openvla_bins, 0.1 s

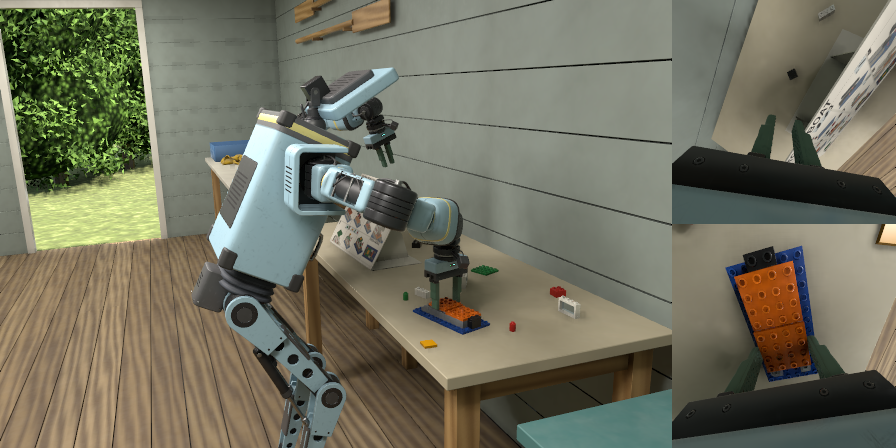R 292 204 1557, 4 97 24, -84 16 -51, 63. L 193 -230 2179, 33 89 32, -78 45 -43, 24. Base. Camera 615, -4 -97 -23

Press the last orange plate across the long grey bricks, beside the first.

128 130 128 128 128 128 123 128 128 128 128 128 128 57 128 128 128
